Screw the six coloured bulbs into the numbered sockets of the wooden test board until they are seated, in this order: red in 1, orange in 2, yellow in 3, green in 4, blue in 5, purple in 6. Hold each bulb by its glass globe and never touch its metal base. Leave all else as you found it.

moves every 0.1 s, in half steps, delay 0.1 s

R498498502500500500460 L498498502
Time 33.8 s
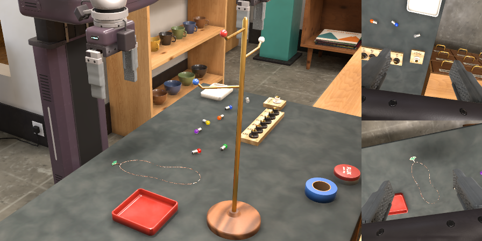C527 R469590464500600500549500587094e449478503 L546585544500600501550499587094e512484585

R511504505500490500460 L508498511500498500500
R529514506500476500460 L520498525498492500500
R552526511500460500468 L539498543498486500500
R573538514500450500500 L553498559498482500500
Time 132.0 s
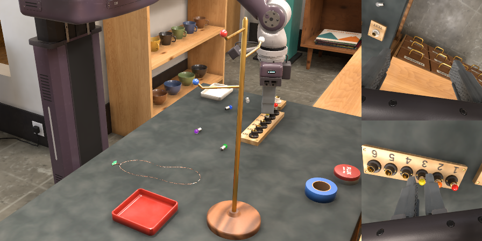C527 R555621503502600499490501600015e498526524 L568584568499600500524500597094e523485599

R498498500498378502500
R498498500498378502500
R498498500498380500500
R496498503500378500500
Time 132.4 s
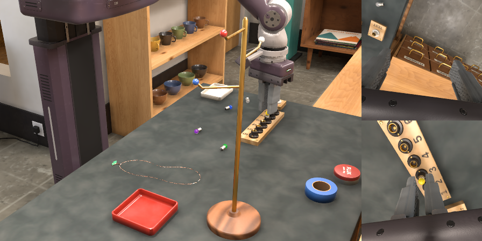C527 R555621503501600499416501555015e499527524 L568584568499600500524500597094e523485599

R496498501498378500500
R498500500498380500500
R498502502498378500500
R498506502498378500500
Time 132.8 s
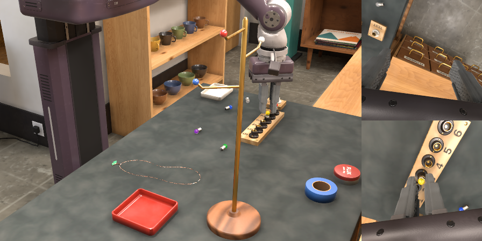C527 R555621503501600499405501469015e499527524 L568584568499600500524500597094e523485599

R498508500498376500500
R498508500500404500500
R498502500500452500500
hold
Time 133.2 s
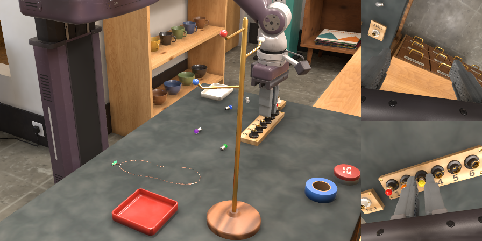C527 R555623503501600500444500417015e499529524 L568584568499600500524500597094e523485599

hold
hold
R496500503
R496500503500500500497
R496500501500500500496
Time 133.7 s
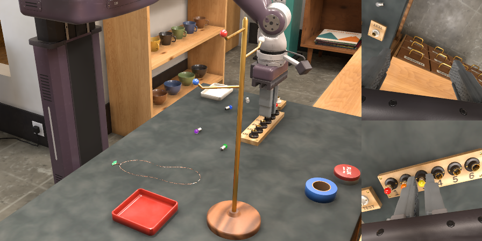C527 R555623503501600499444500417014e499529524 L568584568499600500524500597094e523485599

R498498500500500500497
hold
R498498500500508500500
R498498500500550500500
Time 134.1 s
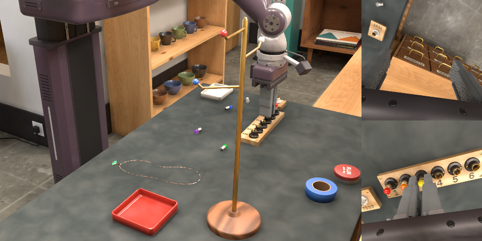C527 R555623503501600499444500417010e499529524 L568584568499600500524500597094e523485599

R498498500502596498500
R498498500502618498500
R496498501500622500500
R496498501500622500500
